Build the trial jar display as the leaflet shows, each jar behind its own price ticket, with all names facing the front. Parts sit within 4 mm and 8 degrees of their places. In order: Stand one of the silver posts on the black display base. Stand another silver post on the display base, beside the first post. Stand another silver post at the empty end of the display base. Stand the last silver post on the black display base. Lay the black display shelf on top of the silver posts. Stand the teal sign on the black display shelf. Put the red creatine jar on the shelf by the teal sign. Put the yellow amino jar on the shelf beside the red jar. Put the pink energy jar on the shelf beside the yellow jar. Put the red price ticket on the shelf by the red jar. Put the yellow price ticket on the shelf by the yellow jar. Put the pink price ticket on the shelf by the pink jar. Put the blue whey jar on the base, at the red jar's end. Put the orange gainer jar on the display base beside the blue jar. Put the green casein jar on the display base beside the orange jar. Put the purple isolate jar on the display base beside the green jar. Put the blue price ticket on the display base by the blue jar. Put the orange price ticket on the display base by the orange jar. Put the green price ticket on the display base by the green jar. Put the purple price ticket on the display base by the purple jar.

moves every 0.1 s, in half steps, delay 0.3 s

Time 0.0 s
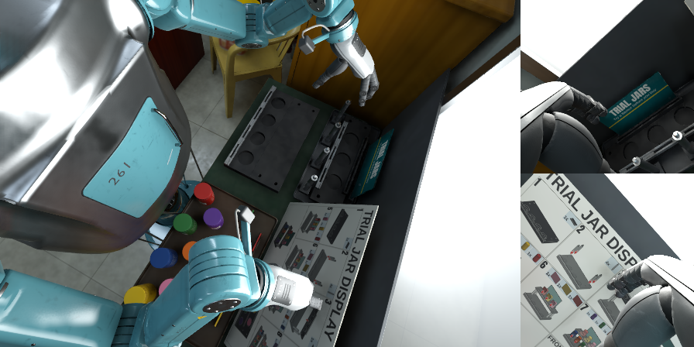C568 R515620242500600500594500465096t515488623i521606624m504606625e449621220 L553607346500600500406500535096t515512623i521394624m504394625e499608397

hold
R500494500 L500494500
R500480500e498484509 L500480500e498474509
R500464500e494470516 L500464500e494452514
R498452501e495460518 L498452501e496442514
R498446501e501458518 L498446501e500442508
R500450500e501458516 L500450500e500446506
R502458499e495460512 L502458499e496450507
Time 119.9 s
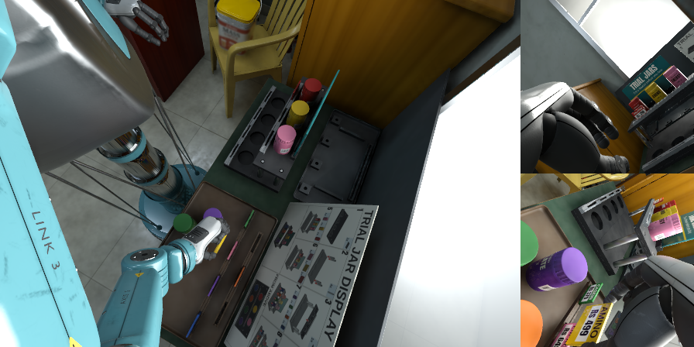C568 R482649265531594483547500588032t515514624i515579625m506544567e474539222 L435622399565574484428567517022t515472625i521435625m504435626e328563418

R522472600
R526470599
R532470597
R539470595
R544470591
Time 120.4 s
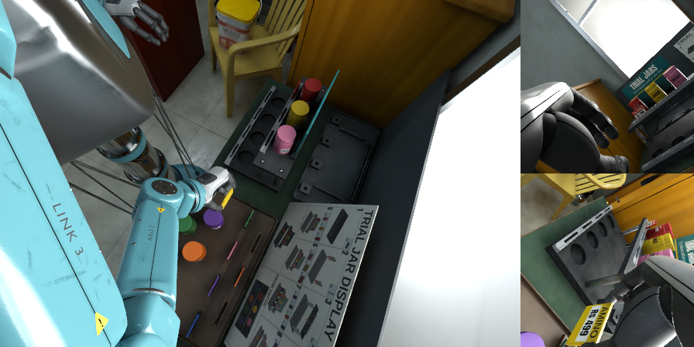C568 R486641292531594483547500588032t515514624i515579625m506544567e474546225 L435622399565574484428567517022t515472625i521435625m504435626e328563418

R548470590e527544546
R552470589
R557470585
R560470582
R562470581
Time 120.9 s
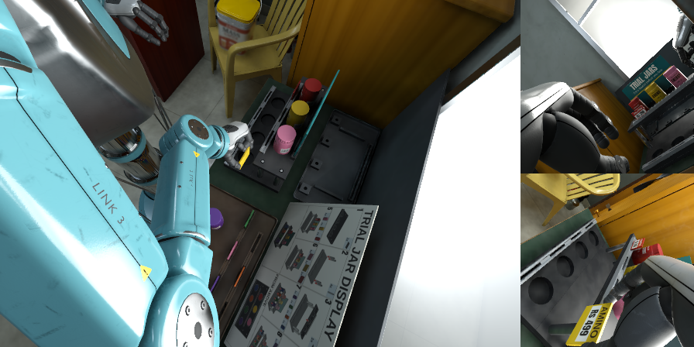C568 R497633317531594483547500588032t515514624i515579625m506544567e477558235 L435622399565574484428567517022t515472625i521435625m504435626e328563418

R562470581
R562474580
R559482576
R548502563502498499500t501506500m500500499
R535522546
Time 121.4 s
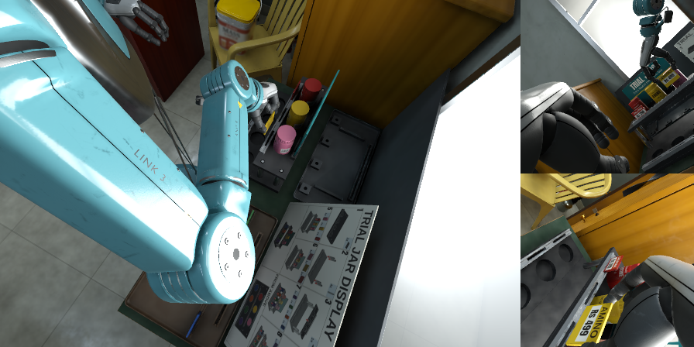C568 R514625340531594483547500588032t515514624i515579625m506544567e485569252 L435622399565574484428567517022t515472625i521435625m504435626e328563418

R520532525
R507530510
R501520502
hold
hold
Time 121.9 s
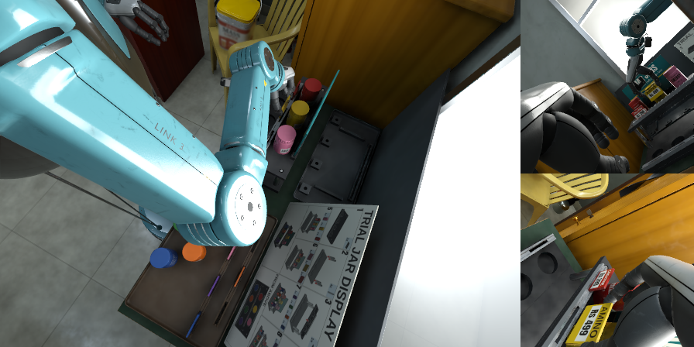C568 R524629353531594484546500589032t515515624i515579625m506544566e489573267 L435622399565574484428567517022t515472625i521435625m504435626e328563418

hold
R502506499499500502500
R504512501
R502514501499502502500
R501514502
R500514500
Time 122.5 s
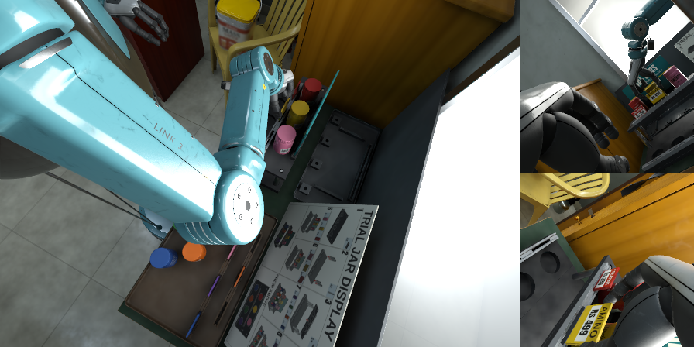C568 R524631353530594484546500589032t515515624i515579625m506544566e489574267 L435622399565574484428567517022t515472625i521435625m504435626e328563418

R500514500
hold
hold
hold
Rt500503500i500497500
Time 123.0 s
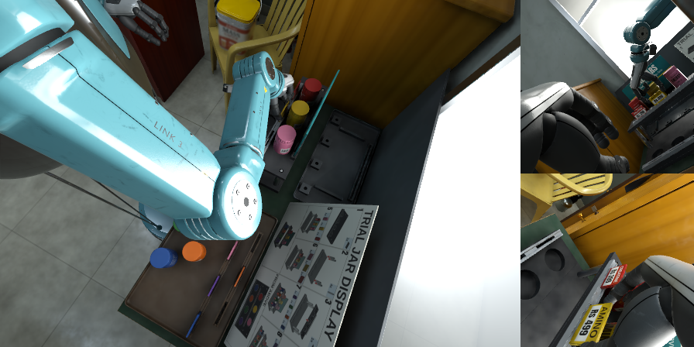C568 R524635353529594483547501588032t515515624i515579625m506544566e488575269 L435622399565574484428567517022t515472625i521435625m504435626e328563418

Rt500499500i500499500
Ri500501500
Rt500498500i500502500
Rt500498500i500503500
Rt500497500i500503500
Rt500495500i500504500m500500503
Rt500496500m500500505
Rm500500506
Rm500500505
R500492500i500501500e510494497
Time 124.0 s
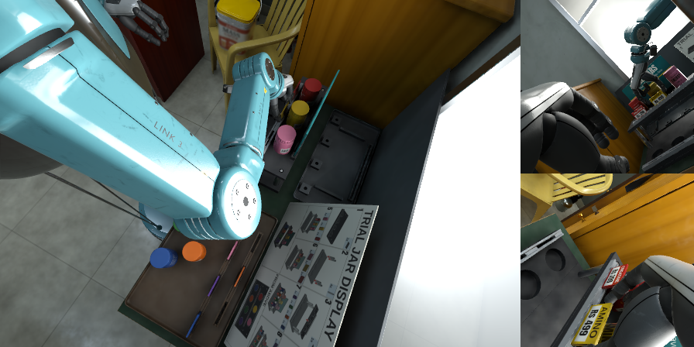C568 R524635353529594483547501588038t515510624i515584625m506544567e488575269 L435622399565574484428567517022t515472625i521435625m504435626e328563418

R500476500m500500502
R496466493
R487468483
R471476465
R453482443
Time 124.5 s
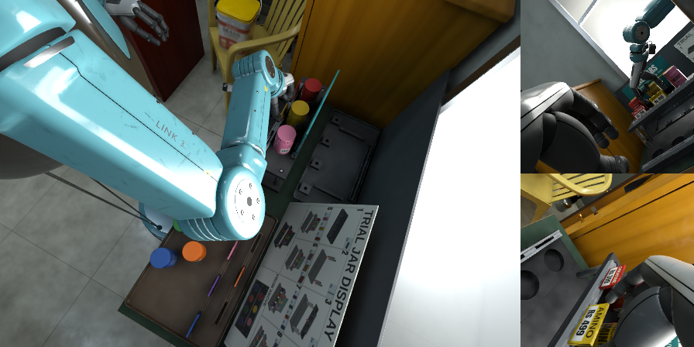C568 R524633353529594483547501588042t515507624i515586625m506544573e489574268 L435622399565574484428567517022t515472625i521435625m504435626e328563418

R446490424
R442500413500500500500
R446510406
R456520403500498500500
R466530402
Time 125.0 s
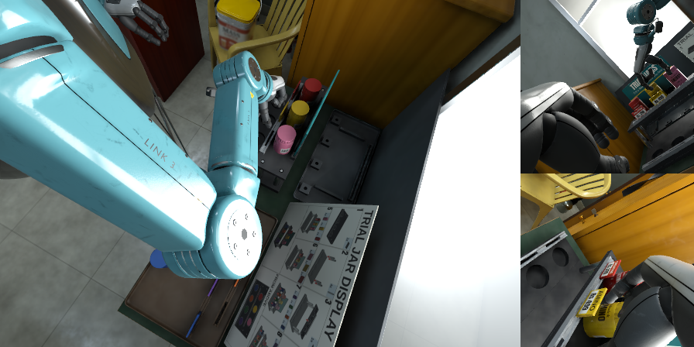C568 R515626341529594483547501588042t515507624i515586625m506544574e487570255 L435622399565574484428567517022t515472625i521435625m504435626e328563418

R472536402500500500500e488438439
R474542401e489442451
R475546403
R475546403
R475548405
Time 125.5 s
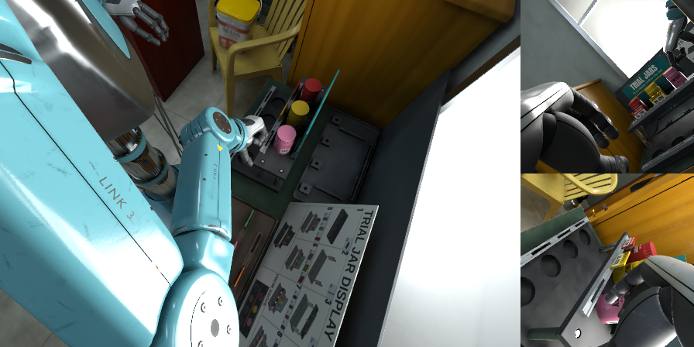C568 R504632315530594484546501589042t515507624i515586625m506544574e481555235 L435622399565574484428567517022t515472625i521435625m504435626e328563418

R475550405499500498500
R473552406
R474552408
R476552407500500500500e469500488
R477548411e472504492
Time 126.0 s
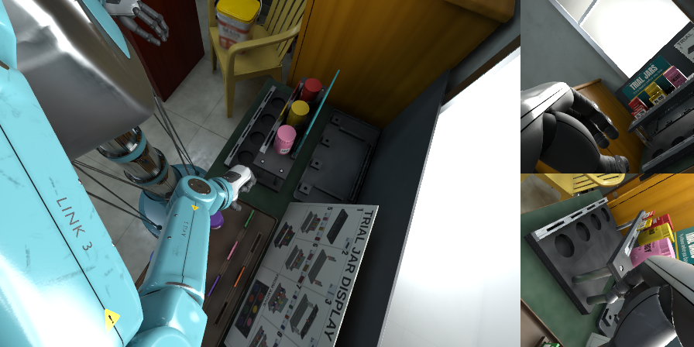C568 R497645289530594484546500589042t515507624i515586625m506544574e476545226 L435622399565574484428567517022t515472625i521435625m504435626e328563418

R478546419e474510495
R483536436
R487526456
R492516475500500500500
hold
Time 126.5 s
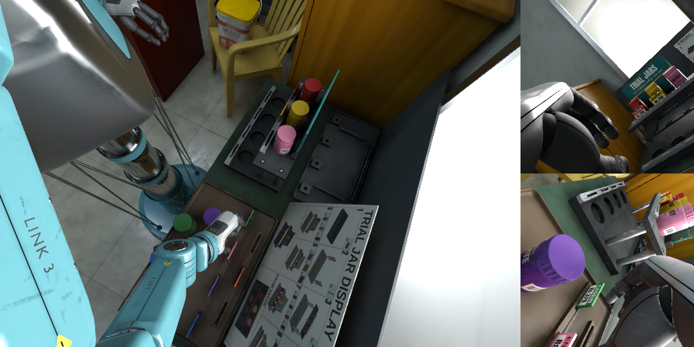C568 R490658265530594484546500589042t515507624i515586625m506544574e468546223 L435622399565574484428567517022t515472625i521435625m504435626e328563418

hold
hold
R502514499
R503528497
R503530497500502500500
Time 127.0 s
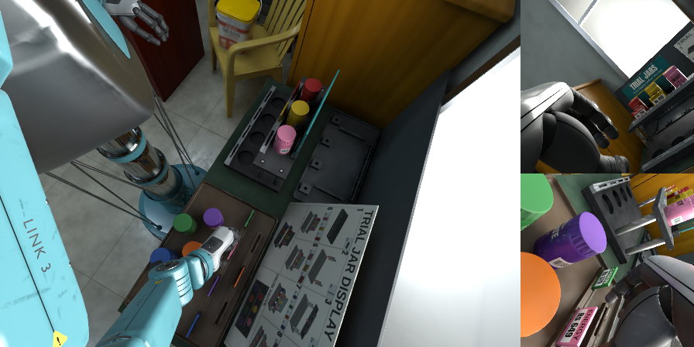C568 R489662259530594484546500589042t515507624i515586625m506544574e466548223 L435622399565574484428567517022t515472625i521435625m504435626e328563418

R499526498
R500516500
hold
hold
Rt500502500i500497500
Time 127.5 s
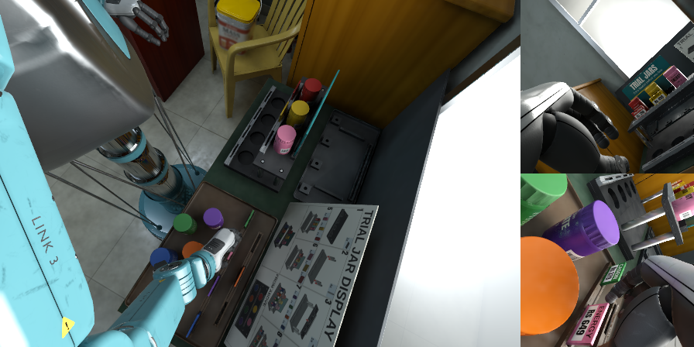C568 R489668258530594484547500588042t515507624i515586625m506544574e463553225 L435622399565574484428567517022t515472625i521435625m504435626e328563418

Rt500508500i500491500
Rt500511500i500489500
Rt500502500i501497500
Rt500504500i501496500m500500497
hold
Rt500505500i500495500m500500497
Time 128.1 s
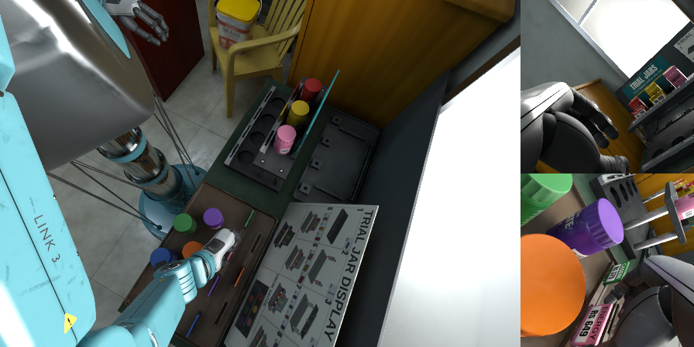C568 R489669258530594484547500588034t515513624i515579625m506544574e463553226 L435622399565574484428567517022t515472625i521435625m504435626e328563418

Rt500506499i500495499m500500497
Rt501506499m500500497
Ri500495499m500500497
Rm500500497
R500496500
R500482500
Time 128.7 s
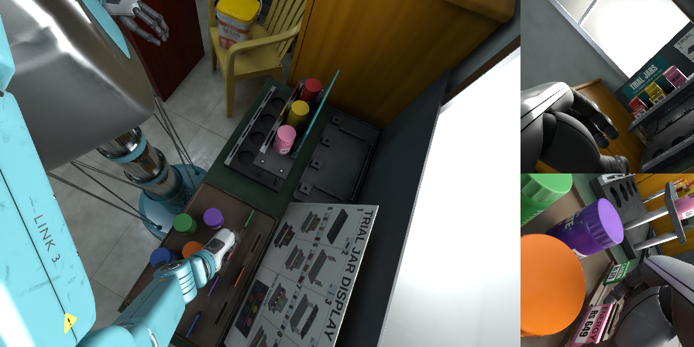C568 R489669258530594484547500588033t515514624i515579625m506544569e463553226 L435622399565574484428567517022t515472625i521435625m504435626e328563418

R501462502
R501438510
R501422523
R501420546
R504426568e549458502
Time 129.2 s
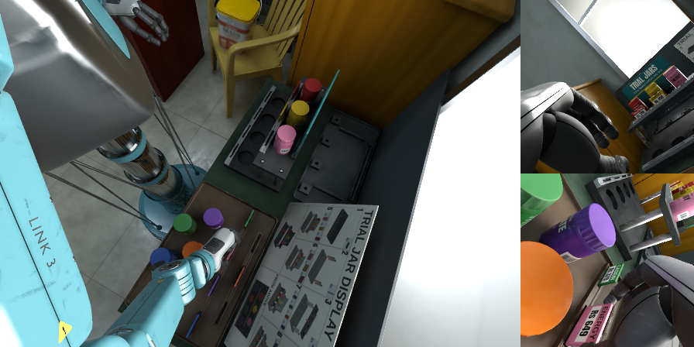C568 R489664258530594484547500588033t515514624i515579625m506544566e465550224 L435622399565574484428567517022t515472625i521435625m504435626e328563418

R503440587e543482510
R504452595e524504511
R507460600e510520512
R512464601e497532511
R521464598e494540514
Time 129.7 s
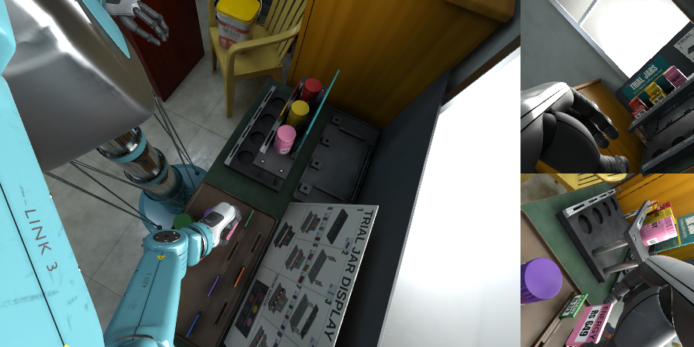C568 R489645272530594484547500588032t515514624i515579625m506544566e476537222 L435622399565574484428567517022t515472625i521435625m504435626e328563418

R528464598e504544522
R533462596
R539462593
R546462589
R549462587
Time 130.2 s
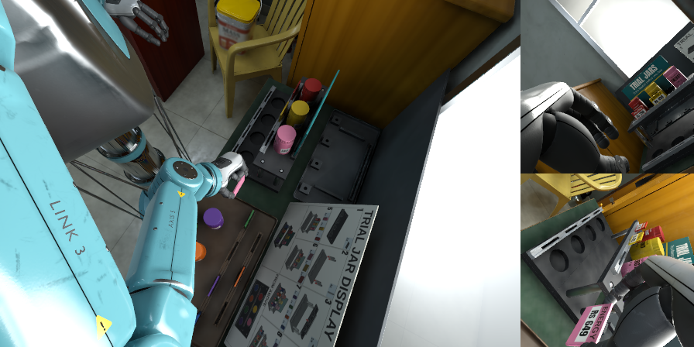C568 R494635299530594484547500588032t515514624i515579625m506544566e477546226 L435622399565574484428567517022t515472625i521435625m504435626e328563418

R554466582
R554476574
R543498560
R530522543
R517532522
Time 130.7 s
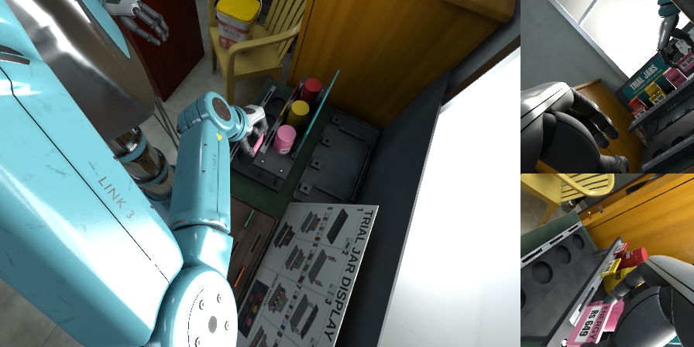C568 R506625323530594484547501588032t515514624i515579625m506544566e482560239 L435622399565574484428567517022t515472625i521435625m504435626e328563418

R507530508
R501518502
hold
hold
hold
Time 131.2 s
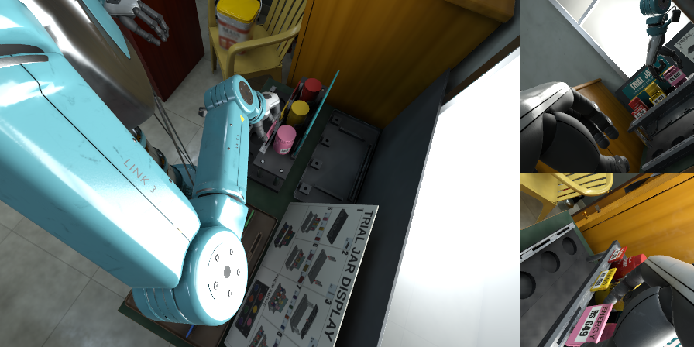C568 R513629333530594484547500588032t515514624i515579625m506544566e483567248 L435622399565574484428567517022t515472625i521435625m504435626e328563418

R502508499
R504514501500498500500
R502516501
R501516502t499505500i501494500
R498516501
R498512501
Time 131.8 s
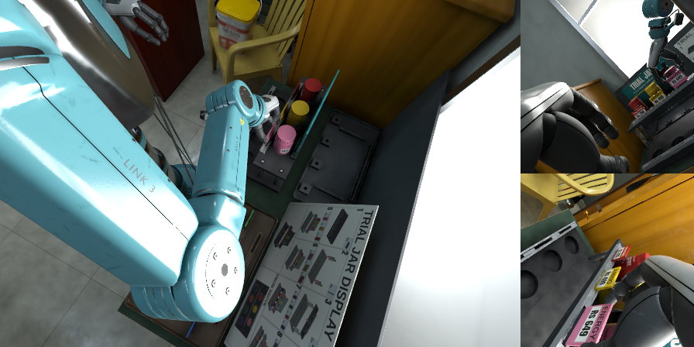C568 R514632333530594484546500589032t515514624i515579625m506544566e483568248 L435622399565574484428567517022t515472625i521435625m504435626e328563418

R499508498
hold
hold
Rt501504500i501496500
Rt500501500i500499500
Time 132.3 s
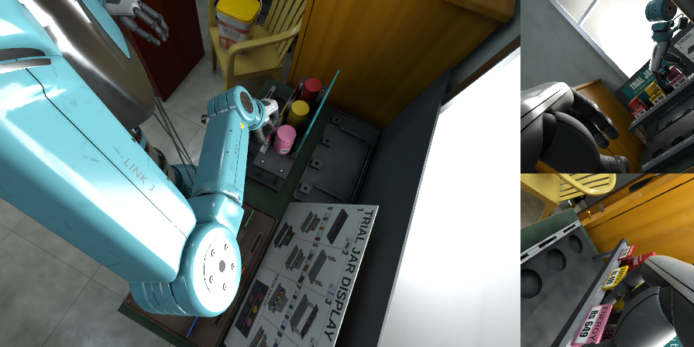C568 R514635333530594484546500589033t515513624i515578625m506544566e482569249 L435622399565574484428567517022t515472625i521435625m504435626e328563418

Rt500499500i500501500
Rt500498500i500501500
Rt500498500i500502500
Rt500497500i500502500
Rt500495500i500506500m500500501
Rt500496500i500505500m500500504
Rt501498500m500500506
Rm500500506
R501496502
